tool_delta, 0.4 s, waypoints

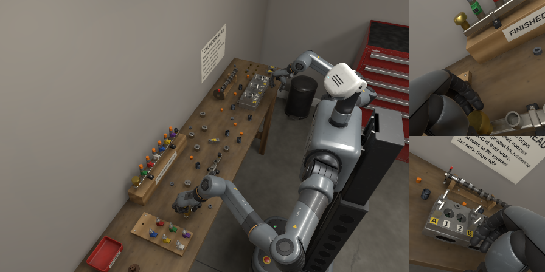R 411 1036 1435, -1 100 -1, -71 0 70, 36, tips 17 21 123, 26 73 125, 6 73 124, -13 40 66. L -76 1123 696, 0 100 0, 100 0 -8, 38, tips 16 -20 124, 26 -72 124, 6 -75 125, -13 -40 67. Base. Camera 1194, 0 71 71, 100 0 0

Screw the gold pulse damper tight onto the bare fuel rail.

R502498499500500500500t500499500i500499500m500502500r500500500 L496499501500501501499t500500500i500498500m500502499r500500499 B500500499
